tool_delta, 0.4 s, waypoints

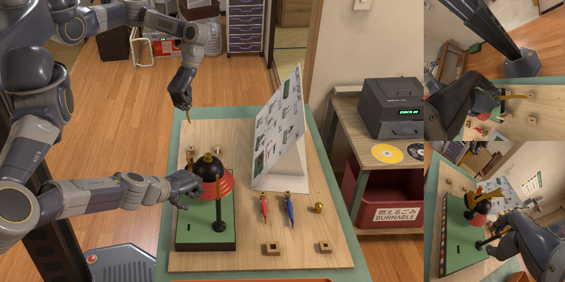R -84 783 717, 31 94 12, 56 -28 78, 32, tips 15 23 124, 24 70 125, 6 70 125, -10 41 66, -21 39 60. L -109 725 1084, 25 97 -2, 79 -19 58, 0, tips 15 -37 125, 24 -51 126, 6 -51 126, -10 -41 60, -21 -40 55. Base. Camera 975, -2 63 78, 100 3 0

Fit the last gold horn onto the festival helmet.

R500500500500500500501t500500500i500500500m500500500r500500499l500500500 L485500464484508453501t501492497i499504499m499504498r500500500l501500501 B500500500
